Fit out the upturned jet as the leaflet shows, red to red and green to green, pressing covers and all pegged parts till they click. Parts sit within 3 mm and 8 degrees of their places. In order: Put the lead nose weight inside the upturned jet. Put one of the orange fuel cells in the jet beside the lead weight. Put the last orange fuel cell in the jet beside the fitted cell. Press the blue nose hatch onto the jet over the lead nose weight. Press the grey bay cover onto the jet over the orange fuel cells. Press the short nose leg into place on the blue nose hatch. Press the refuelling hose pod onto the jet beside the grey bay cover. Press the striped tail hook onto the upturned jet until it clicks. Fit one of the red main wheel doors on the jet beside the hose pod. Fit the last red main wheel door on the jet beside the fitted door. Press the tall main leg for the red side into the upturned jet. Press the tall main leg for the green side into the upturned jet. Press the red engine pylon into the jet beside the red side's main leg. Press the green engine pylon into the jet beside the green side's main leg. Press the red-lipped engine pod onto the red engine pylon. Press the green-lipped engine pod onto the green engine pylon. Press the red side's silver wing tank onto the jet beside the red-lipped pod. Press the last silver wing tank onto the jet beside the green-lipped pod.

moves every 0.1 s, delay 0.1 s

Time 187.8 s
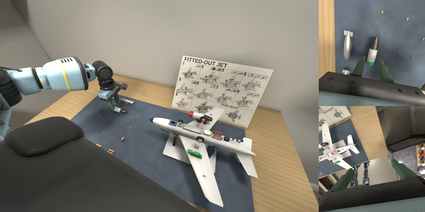C547 R606541263501600501587500451110e629522199 L441628369500600500462500407037e387555316 E529546

L501509500
L500513500
L500515500
L500513500
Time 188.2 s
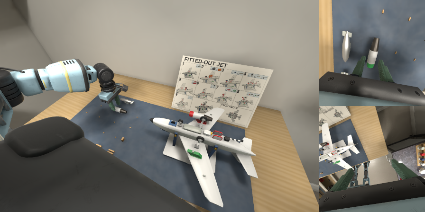C547 R606541263501600500587500451110e629522199 L441631369500600500462500407037e388556317 E529546

L500510500
L500508500
L500506500
hold
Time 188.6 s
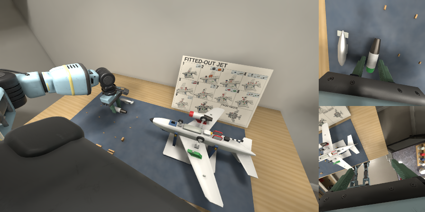C547 R606541263501600500587500451110e629522199 L441636369500600500462500407037e389558317 E529546

hold
L500500500
hold
L500500500501500501463
hold
